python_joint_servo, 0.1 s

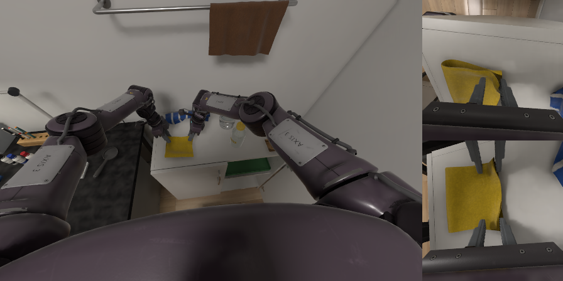R joints 78 -8 -130 32 -39 45 64, 581 59 383, -15 41 -90, 99 0 -17, 26. L joints 75 15 -102 33 -72 22 20, 583 177 382, -16 -26 -95, 99 0 -16, 26. Torso joints 790. Base. Camera 128 -7 1038, 53 -6 -84, -11 -99 0
right.servo_j([1.366, -0.147, -2.263, 0.553, -0.682, 0.781, 1.119])
right.gripper.move(0.026)
left.servo_j([1.302, 0.269, -1.779, 0.572, -1.263, 0.386, 0.349])
left.gripper.move(0.026)
torso.move(0.790)
base.move(0.000, 0.000, 0.000)

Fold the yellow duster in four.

right.servo_j([1.377, -0.142, -2.256, 0.565, -0.681, 0.756, 1.115])
left.servo_j([1.306, 0.293, -1.759, 0.608, -1.246, 0.361, 0.356])
